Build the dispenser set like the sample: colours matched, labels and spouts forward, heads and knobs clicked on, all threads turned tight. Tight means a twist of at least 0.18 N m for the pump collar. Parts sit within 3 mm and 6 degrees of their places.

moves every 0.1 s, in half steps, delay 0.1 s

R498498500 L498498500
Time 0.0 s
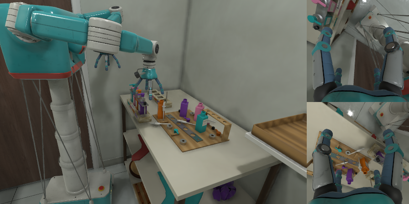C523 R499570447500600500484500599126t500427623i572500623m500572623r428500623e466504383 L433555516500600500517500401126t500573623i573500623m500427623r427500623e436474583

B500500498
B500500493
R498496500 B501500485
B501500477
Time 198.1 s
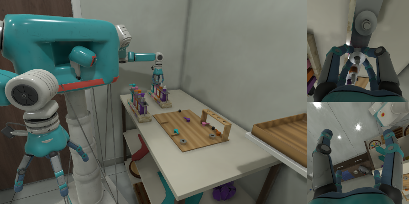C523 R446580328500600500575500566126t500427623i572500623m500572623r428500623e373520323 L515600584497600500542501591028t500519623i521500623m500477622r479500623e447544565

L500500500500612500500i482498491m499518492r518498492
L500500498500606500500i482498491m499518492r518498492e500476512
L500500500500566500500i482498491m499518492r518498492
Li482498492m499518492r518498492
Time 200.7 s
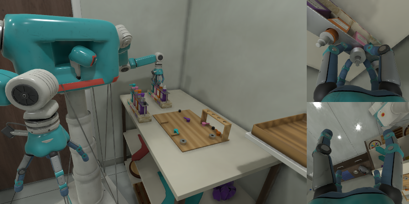C523 R446580328500600500575500566126t500427623i572500623m500572623r428500623e373520323 L515600583497600500410497456040t500527623i527500623m500473623r473500623e450557556

L500498500500388500500e500500500
L502498500500386500500e500498502
L502498500500386500500e500502500
L500498500500388498500e500502498
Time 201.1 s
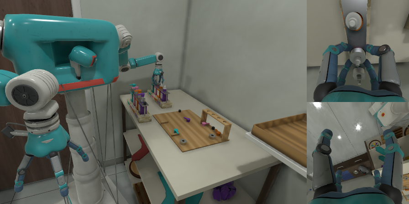C523 R446580328500600500575500566126t500427623i572500623m500572623r428500623e374520323 L515600583497600500474499403040t500527623i527500623m500473623r473500623e450557556

L500498500500388498500e500500498
L502498500500386500500e502498500
L502500500500386500500e501498504
L502498500500388500500e502502500
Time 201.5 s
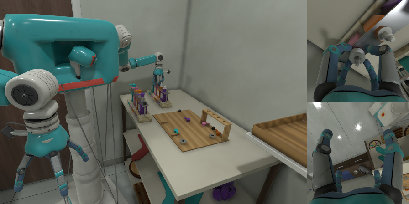C523 R446580328500600500575500566126t500427623i572500623m500572623r428500623e373520323 L516600583497600500556502417040t500527623i527500623m500473623r473500623e451557556

L500496502500388500500e502502498
L500498502500388500500
L500500502500394500500
L500500502500434500500
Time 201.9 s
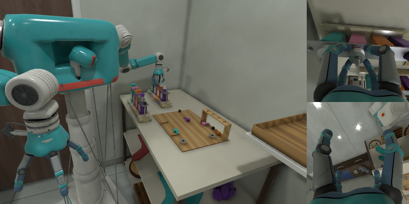C523 R446580328500600500575500566126t500427623i572500623m500572623r428500623e374520323 L516600583497600500599503485040t500527623i527500623m500473623r473500623e453561554

L500498502500476500500
hold
hold
L498498500500502500500t500496500i495500500m500505500r504500500
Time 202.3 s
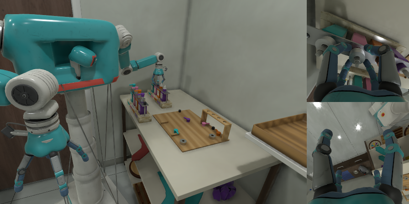C523 R446580328500600500575500566126t500427623i572500623m500572623r428500623e373520323 L516600583497600500600503496040t500527623i527500623m500473623r473500623e454562553

Lt500495500i494500500r505500500
L498498500500502500500t500495500m500505500
L498498500500506500500t500495500i494500500m500501500r505500500
L500498500500530500500t500495500i499500499r505500500
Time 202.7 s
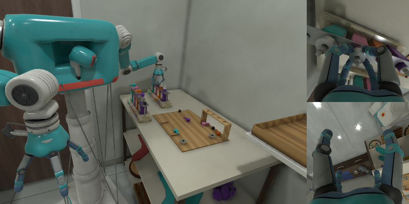C523 R446580328500600500575500566126t500427623i572500623m500572623r428500623e374520323 L516600583497600500600503494032t500522623i523500624m500476624r477500623e453561553

L500498500500556500500t500500499i499500499r505500500e484476519
L498498500500582500500t500497498i493500497m500508497r505500498
L498498500500602500500t500493496i485500494m500515494r511500495
L498498500500608500500t500490496i483500493m500516494r512500494
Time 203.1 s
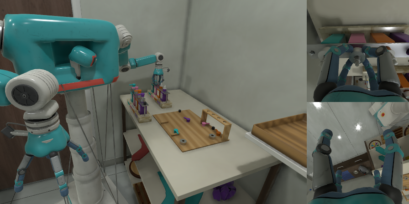C523 R446580328500600500575500566126t500427623i572500623m500572623r428500623e374520323 L515600583497600500580503440030t500521623i522500623m500477623r479500623e450555558

L498498500500610500500m500514494
L498498500500610500500i485500494
L498498500498610500500t500492497
L498498502498610502500
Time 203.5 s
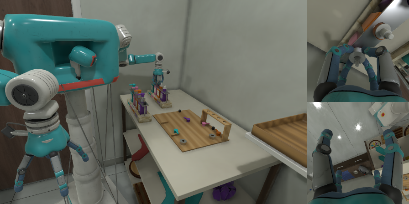C523 R446580328500600500575500566126t500427623i572500623m500572623r428500623e374520323 L515600583497600501509501400029t500520623i522500623m500478623r479500623e447547563

L498498502500610500500e496476513
L496498501500610500500e495488505
L496498501500610500500e498500500
L497498504500610500500e498502500
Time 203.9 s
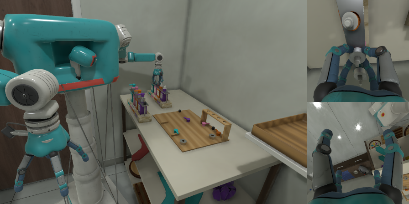C523 R446580328500600500575500566126t500427623i572500623m500572623r428500623e374520323 L514600583497600501432499426029t500520623i522500623m500478623r479500623e446544564

L497498504500610500500e500502500
L497498504502610502500e500502498
L497498504502610502500e500498500
L500498502500610500500e500502498
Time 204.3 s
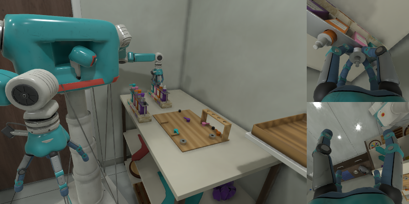C523 R446580328500600500575500566126t500427623i572500623m500572623r428500623e373520323 L514600584497600501400497501029t500520623i522500623m500478623r479500623e446544564

L500498502500610500500t500491496i484500493m501514494r513500494e500500500
L500498502500610500500m501514494e500500500
L500498502500610502500i485500494m501513495r512500495e502504498
L500498502500612502500m501513495e502498502
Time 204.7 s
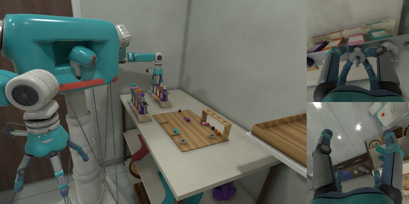C523 R446580328500600500575500566126t500427623i572500623m500572623r428500623e373520323 L514600584497600501433498574029t500520623i522500623m500478623r479500623e446544564

L500498502500610500500e502496502
L500498502500610500500e500496502
L502500502502610500500e502502498
L502500500502610500500e502500500
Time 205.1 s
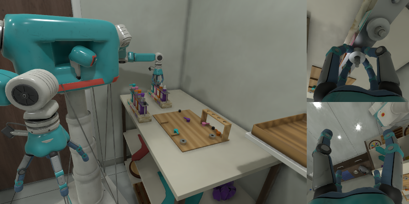C523 R446580328500600500575500566126t500427623i572500623m500572623r428500623e373520323 L515600584497600501511499599029t500520623i522500623m500478623r479500623e446544565

L500498500500610500500i484500493m501514494r513500494e502502500
L500498500500610502500m501514494
L500500500500604500500t500492497i485500494m501513495r512500494e500478512
L500498500500564500500m501513495
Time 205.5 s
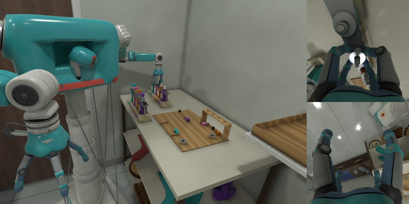C523 R446580328500600500575500566126t500427623i572500623m500572623r428500623e374520323 L515601584497600501579502561029t500520623i521500623m500478623r479500623e446541566

L500498500500522500500t500491496i484500493m501515494r514500494
Lt500492497i485500494m501513495r512500495
Lm501513495
L498498500500500500500t500494497i489500495m501510496r509500496
Lt500498499i496500499m500504499r503500499
L500498502500494500500t500501500i501500500m500499500r499500500
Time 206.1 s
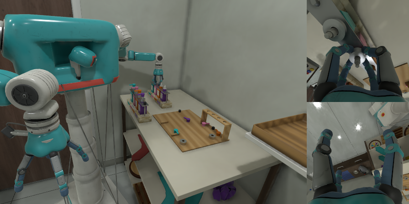C523 R446580328500600500575500566126t500427623i572500623m500572623r428500623e373520323 L515600584497600501585502552029t500520623i522500623m500478623r479500623e446541566

L500498502500472500500t500502500i502500500m500498500r498500500
L500498502500446500500t500503500i503500500m500497500r497500500
L498500502500420500500t500504500i504500500m500496500r496500500
L498500500500400500500e504536480
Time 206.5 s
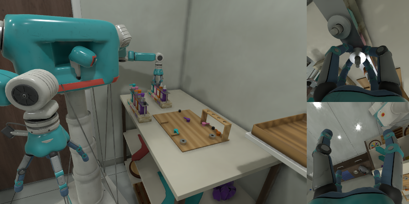C523 R446580328500600500575500566126t500427623i572500623m500572623r428500623e373520323 L515600584497600501566501575035t500523623i524500624m500475623r476500623e447543565

L498498502500394500500m500499500
L498498500500392500500t500501500i502500500
L498498500500392500500t500501500e509538475
L500498500500392500500
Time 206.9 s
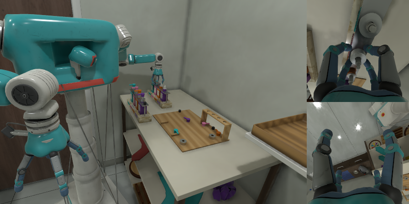C523 R446580328500600500575500566126t500427623i572500623m500572623r428500623e373520323 L515601584497600500492499600039t500526623i527500624m500473623r473500623e448552560

L500498500500392500500t500501500i500500499
L498498500500392500500
L498498500500394500500e509522485
L500498498500394500500e502504498
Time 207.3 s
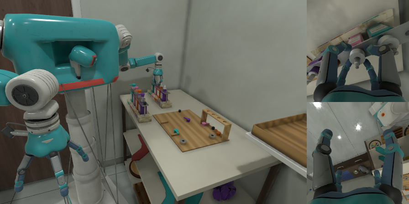C523 R446580328500600500575500566126t500427623i572500623m500572623r428500623e374520323 L515600584497600500422498562040t500527623i527500623m500473623r473500623e450558556

L500498498500392500500e497494506
L500496498500392500500e497492506
L500498498500392500500e500498500
L502498498500392500500e502502498
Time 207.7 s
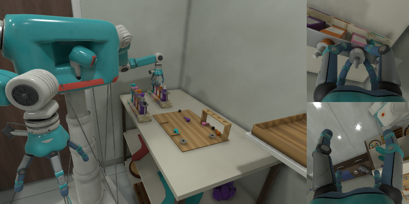C523 R446580328500600500575500566126t500427623i572500623m500572623r428500623e373520323 L515600583497600500401497486040t500527623i527500623m500473623r473500623e450557556

L500498498500392500500e500500500
L500498500500392500500e503504496
L500498500500392500500e503506494
L500498500500400500500e500500502
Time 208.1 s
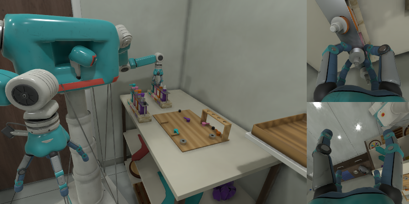C523 R446580328500600500575500566126t500427623i572500623m500572623r428500623e373520323 L515600583497600500443498418040t500527623i527500623m500473623r473500623e451558556

L500498500500438500500
L500498500500478500500
Le498496502
hold
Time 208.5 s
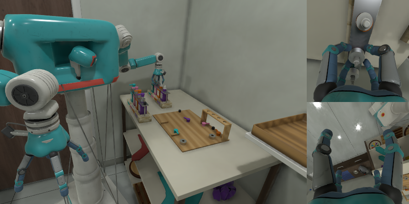C523 R446580328500600500575500566126t500427623i572500623m500572623r428500623e374520323 L515600583497600500478499402040t500527623i527500623m500473623r473500623e450557556

hold
Lt500496500i496500500m500505500r504500500
L502498502t500495500m500506500r505500500
L502498502500502500500i496500500m500503500
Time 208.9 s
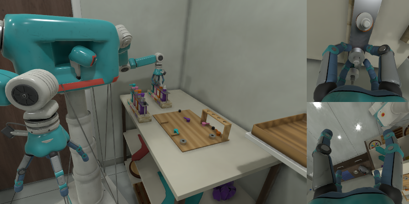C523 R446580328500600500575500566126t500427623i572500623m500572623r428500623e373520323 L515600583497600500478499403036t500524623i525500623m500475624r476500623e450557556

L502496500500506500500t500495500i496500500m500500499r505500500
L500498500500528500500t500495500i496500500r505500500
L500498500500554500500t500500499i495500500r500500499
L498498502498580500500t500498499i497500499m500505499r504500498
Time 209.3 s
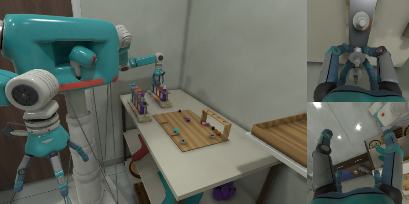C523 R446580328500600500575500566126t500427623i572500623m500572623r428500623e373520323 L515600583497600500457499410032t500520623i523500623m500474623r478500624e450555558

L498498502498598500500t500494497i490500496m500513496r511500495
L498498502500604500500t500491496i488500494m500515495r515500494
L500498502500604500500i487500494m500513495
L500498502500606500500r513500495
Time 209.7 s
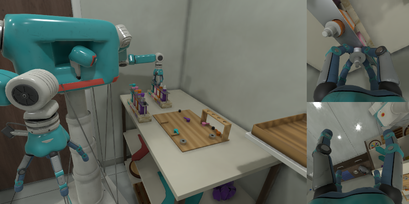C523 R446580328500600500575500566126t500427623i572500623m500572623r428500623e373520323 L515601583497600500407497464029t500520622i521500623m500477623r479500623e447547563

L499498504500602500500i488500495
L499498504500574500500t500492497e499492504
L500498502500546500500e501512494
L498498500500534500500
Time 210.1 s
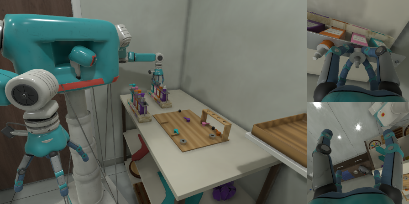C523 R446580328500600500575500566126t500427623i572500623m500572623r428500623e374520323 L515601584497600501402497521029t500520622i521500623m500477623r479500623e447544564

L500498500500532500500
L500498502500532500500
L500498502500530500500e502496502
L500498502500530500500t500491496i487501494m500514494r515501494e501508496
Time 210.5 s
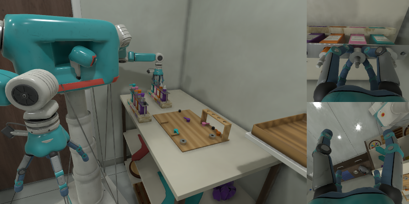C523 R446580328500600500575500566126t500427623i572500623m500572623r428500623e374520323 L515601584497600501410497543029t500520623i521500623m500477623r479500623e447543565

L500498502500530500500t500489495i485501493m500516493r516501493e501514492
L500498502500522500500t500488495i483501492m500518492r518501492
L500498502500514500500i483501492r518501492
L500498500500500500500i483501492m501518492r518501492
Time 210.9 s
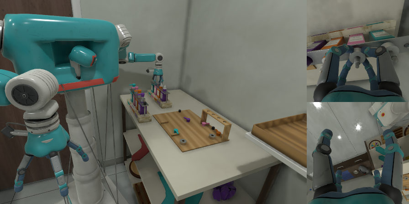C523 R446580328500600500575500566126t500427623i572500623m500572623r428500623e373520323 L515601584497600501418497558029t500519623i521500623m500477623r479500623e447544564

L500498500500494500500i483501492m501518492r518501492
hold
hold
hold
L500498502500524500500
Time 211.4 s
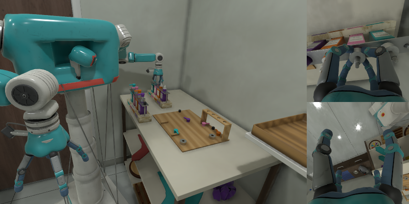C523 R446580328500600500575500566126t500427623i572500623m500572623r428500623e373520323 L515601584497600501417497555029t500519623i521500623m500477623r479500623e447544564

L500498502500542500500
L500498502500530500500
hold
L500498500500504500500
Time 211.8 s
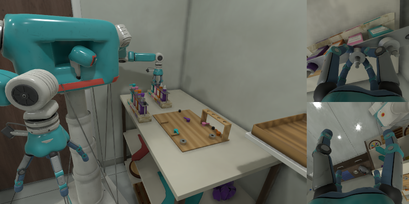C523 R446580328500600500575500566126t500427623i572500623m500572623r428500623e373520323 L515601584497600501429497570029t500519623i521500623m500477623r479500623e447543565

Li483501492m501519491r518501491
Lt500491496i487501494m501514494r514501494
Lt500497499i495500499m500505499r505500499
Lt500501500i501500500m500499500r499500500
Lt500502500i502500500m500498500r498500500
Lt500503500i503500500m500497500r496500500
Lt500504500i503500500m500496500r496500500
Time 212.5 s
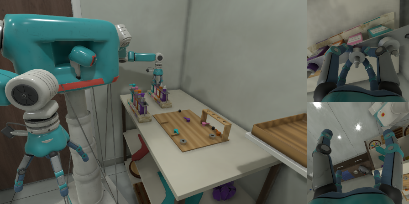C523 R446580328500600500575500566126t500427623i572500623m500572623r428500623e373520323 L515601584497600501429497571033t500521623i524500623m500474623r477500623e447542565

L500496502500502500500t500509500i508500500m500493500r492500500
L500484502i506500500m500496500
L498466498
L500440490
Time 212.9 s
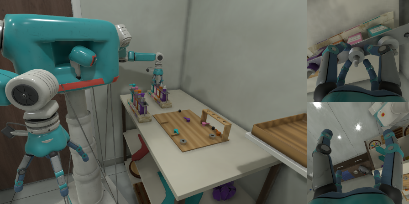C523 R446580328500600500575500566126t500427623i572500623m500572623r428500623e373520323 L515598584497600501430497572047t500529623i530500623m500469623r471500623e446541566

L502424478500498500500
L509432449500496500500
L515448417500494500500
L519464398498494500500e519516495
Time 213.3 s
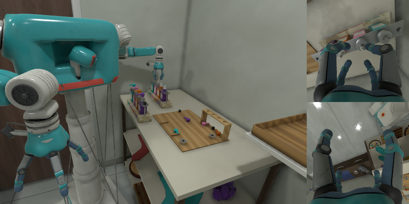C523 R446580328500600500575500566126t500427623i572500623m500572623r428500623e374520323 L517584576497600501429497570048t500530623i531500623m500469623r469500623e447537568

L520474390498494500500e532524494
L522478388498492500500e542524493
L524480391498492500500e554518496
R500496500 L530486392498492500500e564496504
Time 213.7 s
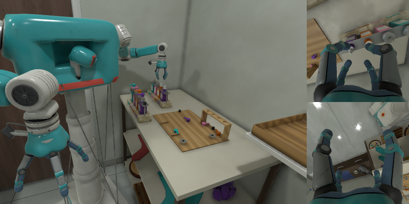C523 R446580328500600500575500566126t500427623i572500623m500572623r428500623e374520323 L522579552498600501425498566048t500530623i531500623m500469623r469500623e456541567

L538490391498492500500e582478507
L542494390498492502500e598478500
L545496388498492502500e607472493
L547496389498492500500e613464484
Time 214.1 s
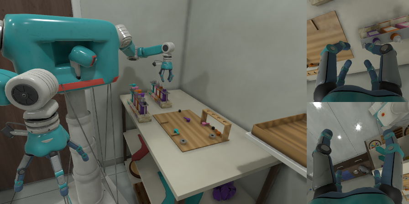C523 R446580328500600500575500566126t500427623i572500623m500572623r428500623e373520323 L530577528498600501421497562048t500530623i531500623m500469623r469500623e476536567

L540498391498492500500e608466475
L528498391498492500500e601482461
L514498389498492500500
L505496385498492500500
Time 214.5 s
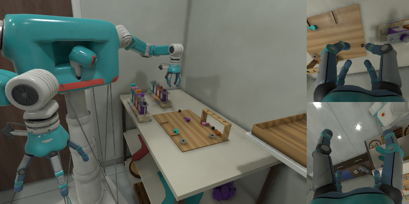C523 R446580328500600500576500566126t500427623i572500623m500572623r428500623e373520323 L538577503498600502418498557048t500530623i531500623m500469623r469500623e499531559

L497496384500492500500e593486436
L495498383500492500500e593478425
L495504385498492502500e579506415
L499518392498492502500e562536408
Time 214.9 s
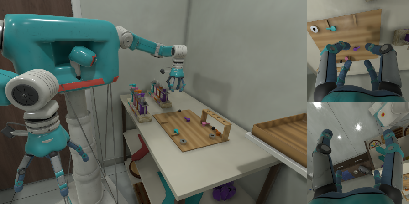C523 R446580328500600500575500566126t500427623i572500623m500572623r428500623e373520323 L539578477499600503414498552048t500530623i531500623m500469623r469500623e519530542

L504536399498492500500e543556408
L511556408498494500500e526564413
L513570415498494500500
L515574417498492500500
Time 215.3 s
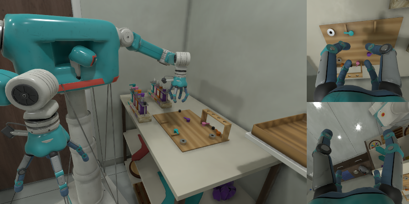C523 R446580328500600500575500566126t500427623i572500623m500572623r428500623e373520323 L540588456499600502412498547048t500530623i531500623m500469623r469500623e526543523

L515576417500492500500
L515578417500492500500
L515578417498492500500
L513576431498494498500
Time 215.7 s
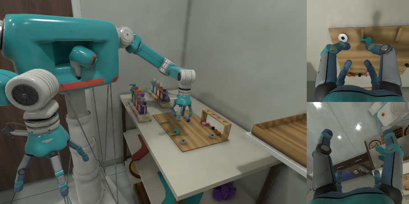C523 R446580328500600500575500566126t500427623i572500623m500572623r428500623e373520323 L544606437498600503409497541048t500530623i531500623m500469623r469500623e526554503

L507568448500496498500
L503548470
L502528488
L500512498
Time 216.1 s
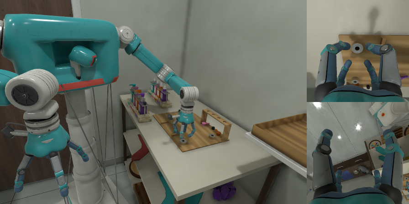C523 R446580328500600500575500566126t500427623i572500623m500572623r428500623e373520323 L546619427499600503408498539048t500530623i531500623m500469623r469500623e523558494

hold
hold
hold
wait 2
L500496502
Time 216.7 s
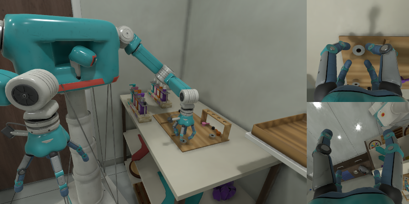C523 R446580328500600500575500566126t500427623i572500623m500572623r428500623e374520323 L546620427499600503408498539048t500530623i531500623m500469623r469500623e523558494

L499494504
hold
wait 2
L500502500500498500500
L502510502
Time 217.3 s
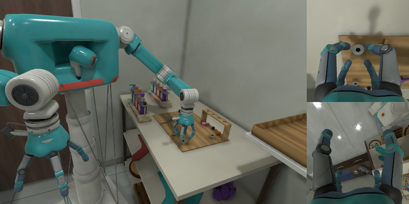C523 R446580328500600500575500566126t500427623i572500623m500572623r428500623e374520323 L546620428499600503408498539048t500530623i531500623m500469623r469500623e523558494

L503520505498498500500
L503528507
L501530504500498498500
L502528502
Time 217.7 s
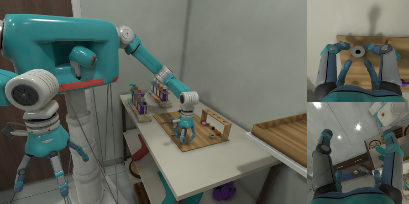C523 R446580328500600500575500566126t500427623i572500623m500572623r428500623e374520323 L547626428500600502407499538048t500530623i531500623m500469623r469500623e522560494

L500520502
L500508502
L500502502
hold
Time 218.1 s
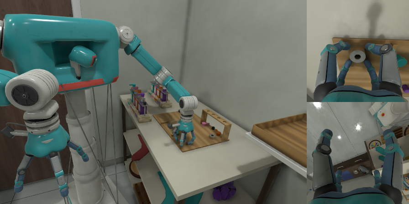C523 R446580328500600500575500566126t500427623i572500623m500572623r428500623e374520323 L547630429500600503407499537048t500530623i531500623m500469623r469500623e521561493

hold
Lt500496500i495500500m500505500r504500500
Lt500495500i494500500r505500500
Lm500505500r505500500
Lt500495500i494500500m500505500r505500500
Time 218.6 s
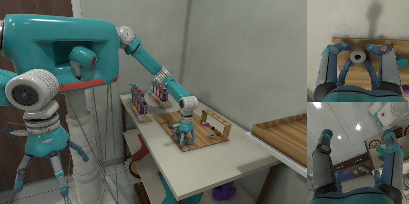C523 R446580328500600500575500566126t500427623i572500623m500572623r428500623e374520323 L547630429500600503407499537041t500527623i527500623m500473623r472500623e521561493

Lt500495500i494500500m500505500r505500500
Li494500500m500505500r505500500
Lt500495500i494500500m500506500r505500500
Lt500499500i498500499m500502499r501500499
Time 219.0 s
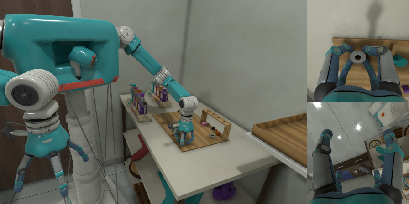C523 R446580328500600500575500566126t500427623i572500623m500572623r428500623e374520323 L547630429500600503407499537032t500522623i522500624m500477624r477500624e521561493

Lt500495498i491500496m500508497r508500497
Lt500491495i485500492m500515493r515500493
L498494502t500487494i481500490m500519491r519500491
L498482502
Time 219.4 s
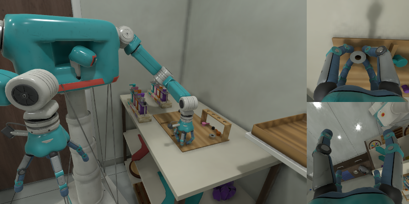C523 R446580328500600500575500566126t500427623i572500623m500572623r428500623e374520323 L547630429500600503407499537029t500521623i521500623m500478623r478500623e521561493

L499468504500498500500i482500492
L496448520500490500500
L491436539500476500500
L488440567498458502500
